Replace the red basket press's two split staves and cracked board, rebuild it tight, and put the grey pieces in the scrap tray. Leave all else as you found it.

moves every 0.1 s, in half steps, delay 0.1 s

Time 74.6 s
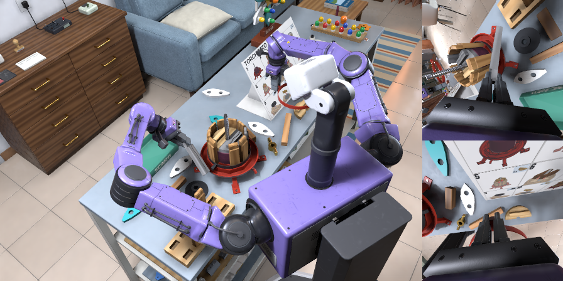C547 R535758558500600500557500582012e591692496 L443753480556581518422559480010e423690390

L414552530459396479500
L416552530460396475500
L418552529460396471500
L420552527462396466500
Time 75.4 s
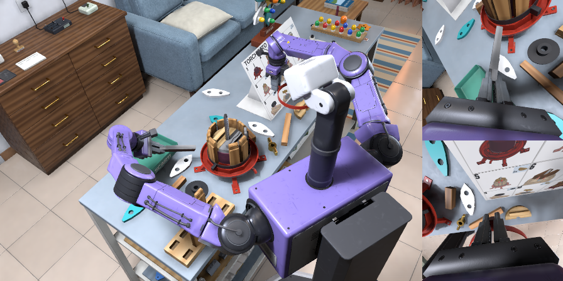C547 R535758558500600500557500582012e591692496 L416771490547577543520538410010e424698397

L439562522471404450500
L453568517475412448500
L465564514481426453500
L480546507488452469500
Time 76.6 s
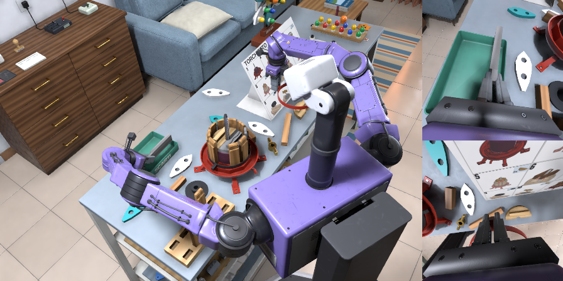C547 R535758558500600500557500582012e591692496 L403788495540570558582500443010e424710402

L496550500502498500500
L498544498
L500536498
L502522498
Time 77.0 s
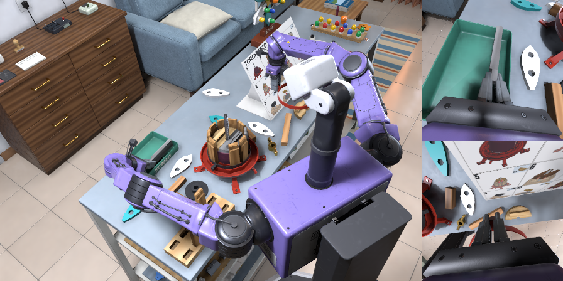C547 R535758558500600500557500582012e591692496 L403796495540570559583500444010e424716403

hold
hold
hold
L500502500498500500515
L500502500498500500512
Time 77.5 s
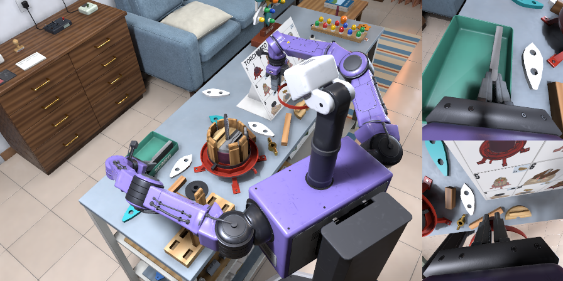C547 R535758558500600500557500582012e591692496 L403797495540570559583500444010e424717403

hold
hold
L500488500
L500464500
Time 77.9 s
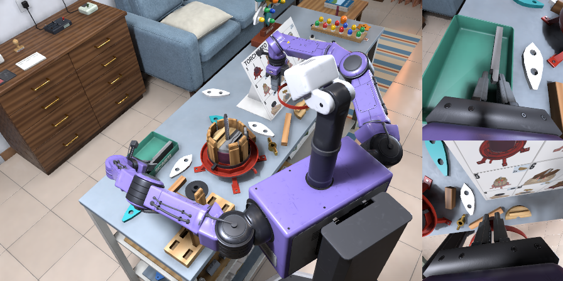C547 R535758558500600500557500582012e591692496 L403797495540570559583500444022e425717404

L502440498502506506500
L503424492505516518500e488440473
L515422479510536535500
L530424466514558553500
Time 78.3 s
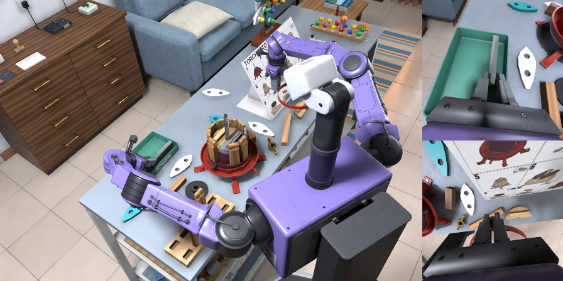C547 R535758558500600500557500582012e591693496 L403788494539572558580505440022e423710401

L545434449516576567500
L558442436515588571500
L565448428515594571500
L569452421513598569500
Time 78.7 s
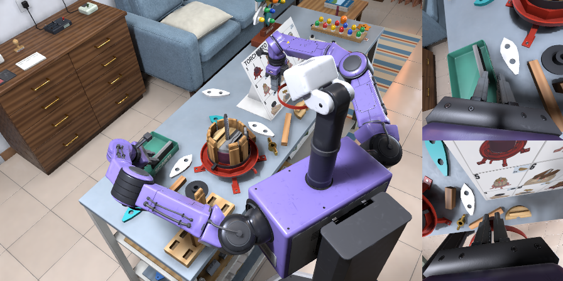C547 R535758558500600500557500582012e591693496 L412776484532582548532538413022e423691390

L573456419510600565500
L575458415506602562500e520432437
L576460413504604560500e520440439
L576462413502606556500
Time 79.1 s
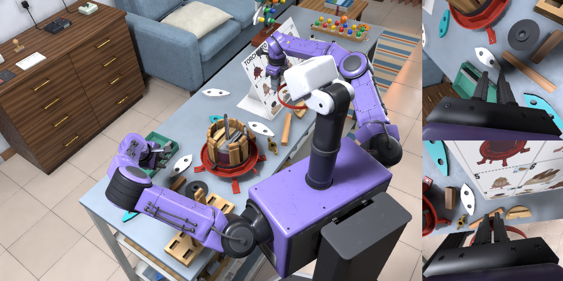C547 R535758558500600500557500582012e591693496 L425768471524590536465543417022e426678378

L578462411499610552500
L578462411495610548500
L576464413493612545500e521470447
L574466413491612541500e515480449
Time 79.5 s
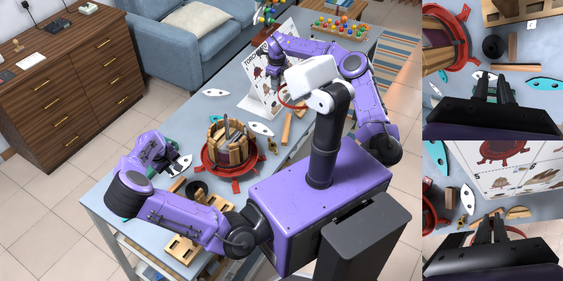C547 R535758558500600500557500582012e591692496 L438762456515596523413524457022e430671368

L574468413488614535500e511488453
L573468415486614531500e509490461
L569476419484616529500e506496474
L565486424480616525500e487518485
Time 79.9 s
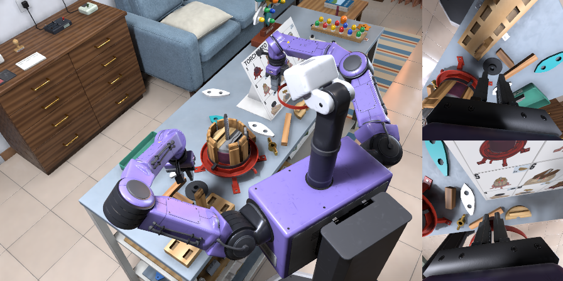C547 R535758558500600500557500582012e591692496 L449757444508599511401506512022e432669362

L548494441481596519500e476532496
L528500464487560511500
hold
hold
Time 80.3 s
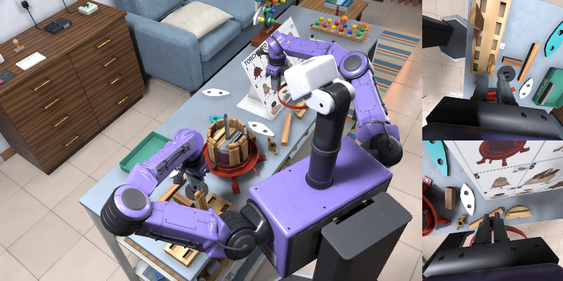C547 R535758558500600500557500582012e591692496 L456756435500600500419500559022e429673360

hold
hold
L502528498500500500506
L502558498
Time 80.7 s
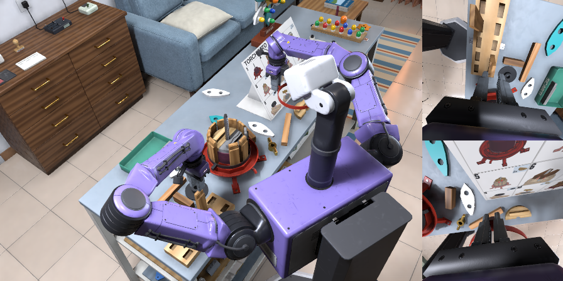C547 R535758558500600500557500582012e591692496 L457757435500600500419500559028e429673361

L502574498
L500568500500500498500e484520529
L500542500
hold
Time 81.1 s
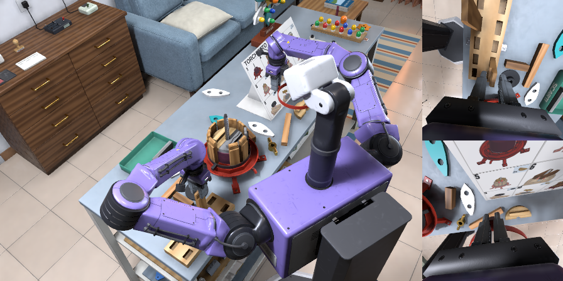C547 R535758558500600500557500582012e591692496 L457768435501600499420501559028e427676366

hold
hold
L500500500
hold
hold
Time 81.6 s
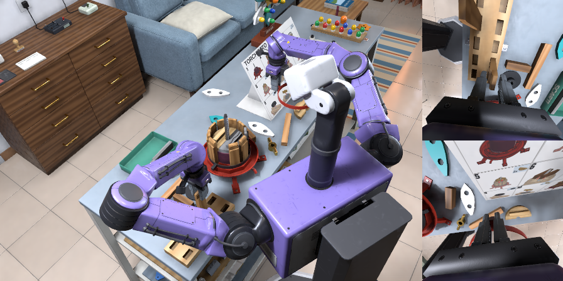C547 R535758558500600500557500582012e591692496 L457769434501600500420501559028e426676366

L500500498500500500472
hold
hold
hold
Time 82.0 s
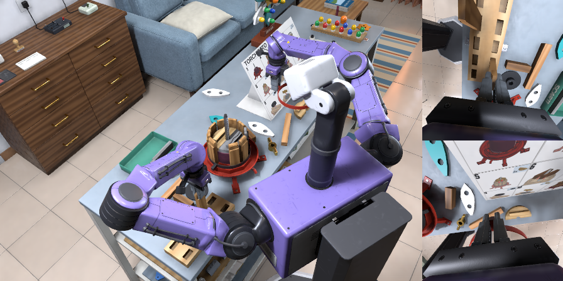C547 R535758558500600500557500582012e591692496 L457769434501600500420501559010e426676366

L500488500
L500466500
L502434502500512500500
L506406504500534500500e508492467
L519392515500560500500e501502486
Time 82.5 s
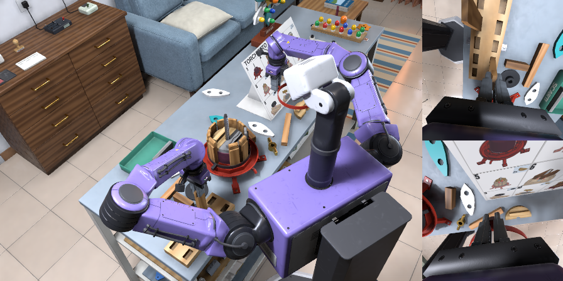C547 R535758558500600500557500582012e591692496 L457764435501600500420501560010e427675363

L538392534500578500500e503496520
L554412561498586500500e512482563
L562442588498586500500
L563470608500582500500
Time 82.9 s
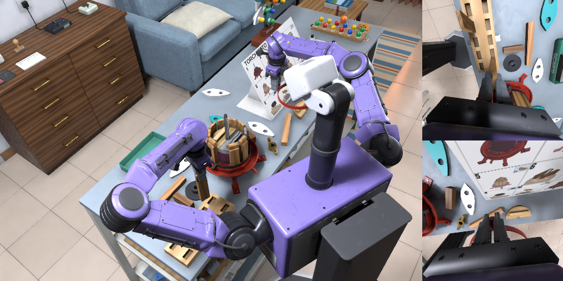C547 R535758557500600500557500582012e591692496 L463745441500600499455501589010e429672369

L558486616502578500500
L552494615502574498500
L545498611502570498500
L541502604502564498500
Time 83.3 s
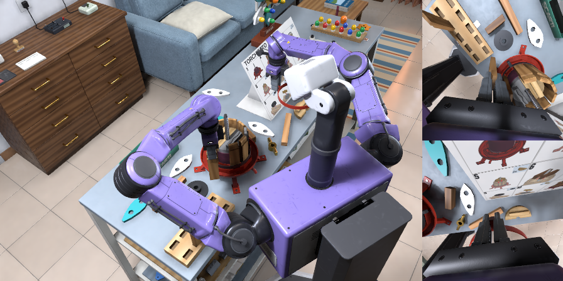C547 R535758558500600500557500582012e591693496 L472742460500600498498502600010e435672390

L536506596502558500500
L529508574502544500500
L517506543502526500500
L507504518
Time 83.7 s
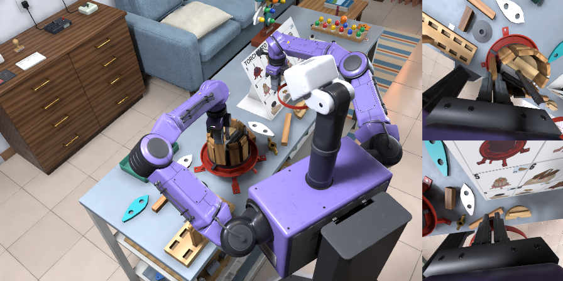C547 R535758558500600500557500582012e591693496 L477743474500600498527502596010e439674401

L500500502502504500500
L500500498
hold
hold
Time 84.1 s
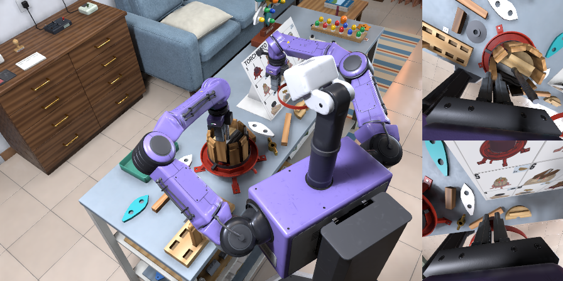C547 R535758558500600500557500582012e591693496 L478743476500600499532501595010e440675403

L500514502
L500528500
L500540500
L500542500
